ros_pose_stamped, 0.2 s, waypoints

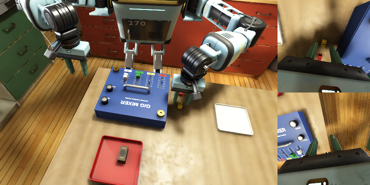R 542 -248 976, 1 -1 -100, -12 -99 1, 42. L 575 160 873, -1 -1 -100, -13 -99 1, 42. Base. Camera 1014 -5 1420, -65 -2 -76, -5 100 2
right_pose: {position: {x: 0.5422, y: -0.2482, z: 0.9763}, orientation: {x: 0.998, y: -0.060, z: 0.005, w: 0.005}}
right_gripper: {position: 0.0421}
left_pose: {position: {x: 0.5747, y: 0.1601, z: 0.8728}, orientation: {x: 0.998, y: -0.064, z: -0.006, w: 0.004}}
left_gripper: {position: 0.0421}
base: {forward: 0.0000, left: 0.0000, turn_left: 0.000}

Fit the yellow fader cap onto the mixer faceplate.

right_pose: {position: {x: 0.5422, y: -0.2482, z: 0.9762}, orientation: {x: 0.998, y: -0.060, z: 0.005, w: 0.005}}
left_pose: {position: {x: 0.5737, y: 0.1602, z: 0.8588}, orientation: {x: 0.998, y: -0.068, z: -0.006, w: 0.004}}
base: {forward: 0.0001, left: 0.0000, turn_left: 0.000}
